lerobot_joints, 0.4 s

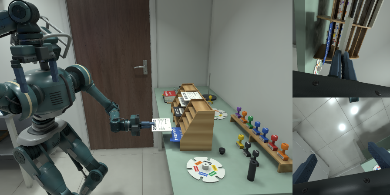R joints -8 136 37 88 -42 109 -154, 356 -323 447, 0 0 -100, 0 100 0, 110. L joints 32 21 -60 98 -51 -76 -7, 579 132 95, 96 30 0, -1 0 100, 4. Torso joints 323. Base. Camera 878 -765 594, -33 88 -33, 94 33 -4
{"right_j1.pos": -8.4, "right_j2.pos": 136.3, "right_j3.pos": 37.3, "right_j4.pos": 88.4, "right_j5.pos": -41.8, "right_j6.pos": 108.6, "right_j7.pos": -153.7, "right_grip.pos": 100, "left_j1.pos": 32.1, "left_j2.pos": 20.6, "left_j3.pos": -59.9, "left_j4.pos": 98.3, "left_j5.pos": -50.7, "left_j6.pos": -76.5, "left_j7.pos": -7.0, "left_grip.pos": 4, "t1.pos": 323.1, "forward.pos": 0.0, "left.pos": 0.0, "turn_left.pos": 0.0}

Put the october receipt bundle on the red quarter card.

{"right_j1.pos": -8.3, "right_j2.pos": 136.2, "right_j3.pos": 37.3, "right_j4.pos": 88.5, "right_j5.pos": -41.8, "right_j6.pos": 108.5, "right_j7.pos": -153.7, "right_grip.pos": 100, "left_j1.pos": 26.2, "left_j2.pos": 38.0, "left_j3.pos": -55.9, "left_j4.pos": 112.1, "left_j5.pos": -45.9, "left_j6.pos": -74.9, "left_j7.pos": -4.2, "left_grip.pos": 0, "t1.pos": 323.2, "forward.pos": -0.2, "left.pos": 0.1, "turn_left.pos": 0.0}
